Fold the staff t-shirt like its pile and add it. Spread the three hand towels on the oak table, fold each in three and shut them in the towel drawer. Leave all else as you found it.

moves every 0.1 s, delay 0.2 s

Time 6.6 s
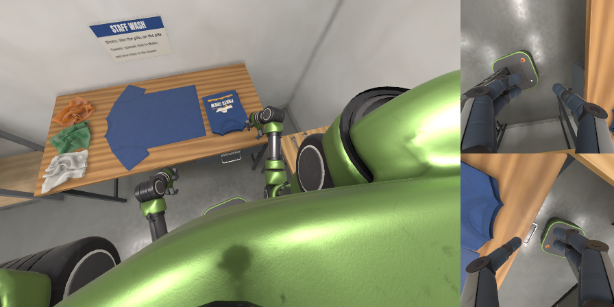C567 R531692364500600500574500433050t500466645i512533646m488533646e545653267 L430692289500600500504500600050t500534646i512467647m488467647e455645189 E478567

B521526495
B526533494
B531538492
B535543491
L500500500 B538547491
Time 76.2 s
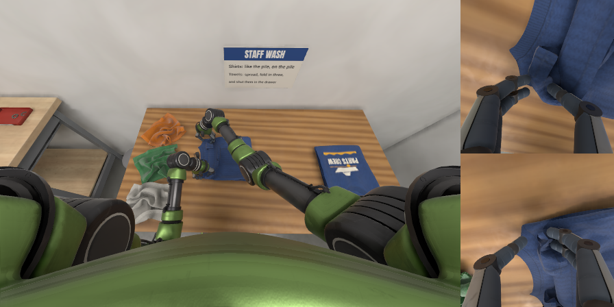C563 R460701376500600500600500492034t500475646i512523647m488528647e522629301 L461701319501600500598499520022t500522644i512483645m488483645e444653229 E500563

R482499496 L482499503500501501500i500491502m500491502
R481498496i500501499 L482499503
R482499496 L481499502500501500500t500502500
R482498496i500501500 L481499503i500499500m500499500
R482497496 L481499503i500499500m500499500
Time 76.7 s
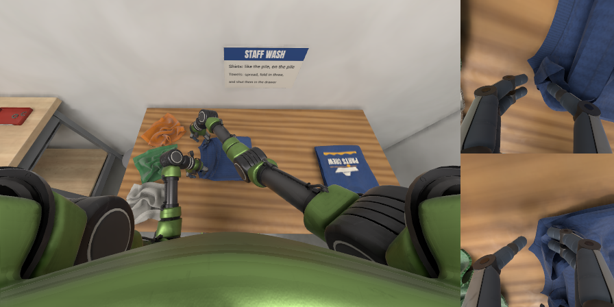C563 R452701374500600500600500492033t500474646i512524647m488525647e517625303 L453701320500600500598500519031t500525646i512476647m488476647e446653232 E500563

R482497495t500499500m500501500 L482498503t500501500i500499500m500499500
R482497496 L482498502
R483497496t500498500i500501500m500502500 L482496501t500501500i500498500m500498500
R488491497 L488491500t500501500
R494485497t500498500i500502500m500502500 L494485500t500503500i500497500m500497500
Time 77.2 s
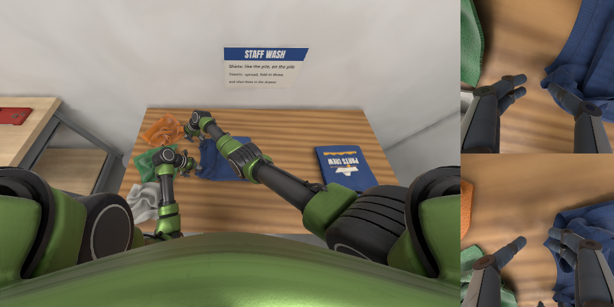C563 R445701373500600500600500492035t500474646i512526647m488525647e512620305 L445701322501600500598499518034t500526646i512475647m488475647e447653235 E500563

R499477498i500502500m500502500 L499478499i500498500
R503473499t500498500i500502500m500502500 L502474499i500498500m500498500
R511471499500498500500i500502500 L510471499500498500500t500501500
R522470500500496500500t500498500i500502500m500502500 L521471498500497500500t500502500i500498500m500498500
R537472501500495500500 L537472497500496500500
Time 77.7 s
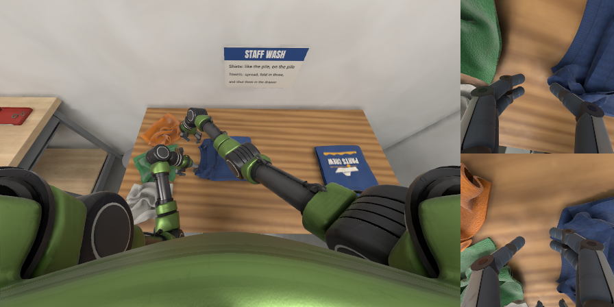C563 R441695372500600500600500492040t500471646i512528647m488528647e511620303 L442695322500600500598500518040t500529646i512472647m488472647e447654236 E500563

R550474502500494500500t500498500i500502500m500502500 L550475495500496500500t500502500i500498500m500498500
R557481502500494499500 L557481495500496500500
R558488502500494499500 L558488495500496500500t500501500
R556495502500495499500m500501500 L556495496500496500500
R554498502500495500500t500499500i500501500 L554498497500496499500t500501500i500499500m500499500
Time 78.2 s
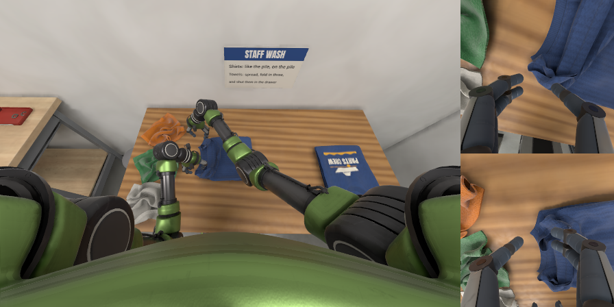C563 R456684373500600500600500499045t500469646i512530647m488530647e521629300 L457684321500600500597500523045t500531646i512470647m488470647e445653235 E500563

R554500502499495500500 L553499497501497499500
R554500502499495500500t500499500i500501500m500501500 L553500497501497499500t500501500
R554501501500495500500 L554501497501497499500
R555502501500495499500t500499500i500501500m500501500 L555502498500497499500t500501500i500499500m500499500
R555502501500495499500 L555502498500497500500
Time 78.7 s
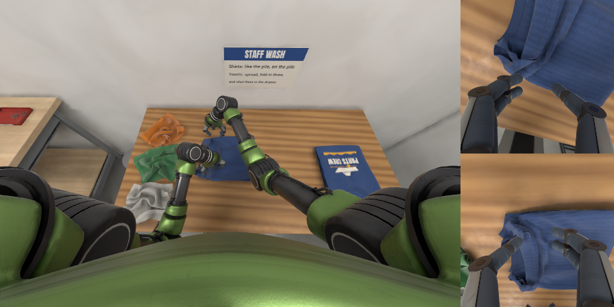C563 R478683375500600500600500507046t500468646i512531647m488531647e532636297 L479683321500600500596500528046t500532646i512469647m488469647e442653236 E500563

R555503501500496499500t500499500i500501500m500501500 L555503498500497500500t500501500i500499500m500499500
R554504501500496500500 L554504498
R551505501500496500500 L551504498500498499500
R546505501500496500500 L545504498500498499500
R539504501500497500500t500499500i500501500m500501500 L540504498500498499500i500499500m500499500
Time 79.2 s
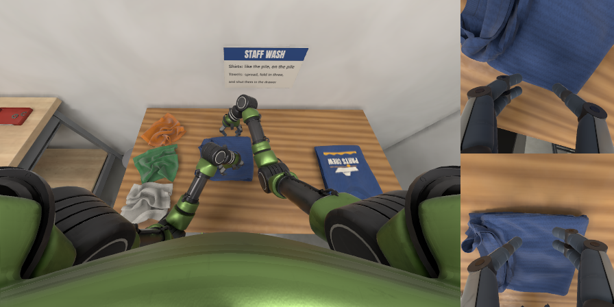C563 R501684376500600501599500513048t500467646i512532647m488532647e541639295 L501684321499600500595501532048t500533646i512468647m488468647e443654244 E500563

R531503500500497499500 L532504498
R524503500 L524504499501499499500
R515502499 L515502499501499499500
hold
hold
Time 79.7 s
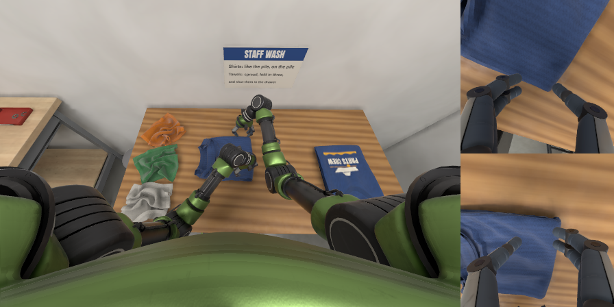C563 R517686377500600500598500518050t500466646i512533647m488533647e547640294 L517686320500600500594500534049t500534646i512467647m488467647e448654250 E500563

R500499499500500500500
hold
hold
R502501498500500501500 L502500500500501501500
R505503496500501502500 L505501501499502502500
R509505494500502503500 L509503503499504503500
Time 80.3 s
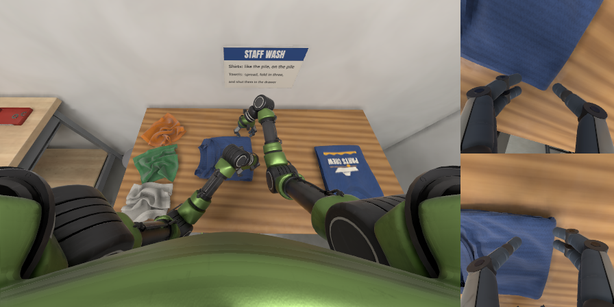C563 R519687377500600500598500518050t500466646i512533647m488533647e547640294 L519687320500600500594500535049t500534646i512467647m488467647e448654251 E500563

R512508493499504503500 L512505504499505503500
R514510493499505504500 L514508504499506504500
R514512492499505504500 L514511505499507504500
R513514492500505505500 L512513504499507504500
R511515493500505505500 L510514504499507504500
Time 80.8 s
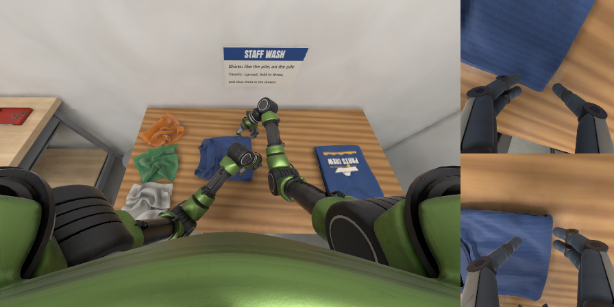C563 R522689375497600500599503515050t500466646i512533647m488533647e550642292 L522688322497600499595503531049t500534646i512467647m488467647e452653254 E500563

R508516494500505505500 L507515503499507505500
R506516495499505505500 L505516502499507505500
R503517497499504504500 L503518501499507504500
R500517498500503503500 L502519500499506504500
R498517498 L499519500
